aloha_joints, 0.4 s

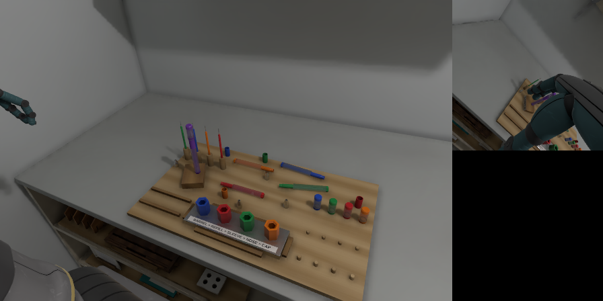R joints 5 -16 76 97 -20 75 75, 207 347 1119, 0 0 -100, 100 0 0, 81, tips 13 -10 103, 18 89 104, 3 90 105. Torso joints 513. Base. Camera 23 -215 1354, 69 42 -59, 46 -89 -9
[0.093, -0.282, 1.321, 1.689, -0.348, 1.318, 1.301, 1.00, 0.013, -0.010, 0.103, 0.018, 0.089, 0.104, 0.003, 0.090, 0.105, 0.513, 0.000, 0.000, 0.000]

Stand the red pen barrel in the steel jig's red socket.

[0.087, -0.283, 1.311, 1.679, -0.345, 1.327, 1.293, 1.00, 0.013, -0.010, 0.103, 0.018, 0.089, 0.104, 0.003, 0.090, 0.105, 0.492, 0.000, 0.000, 0.000]
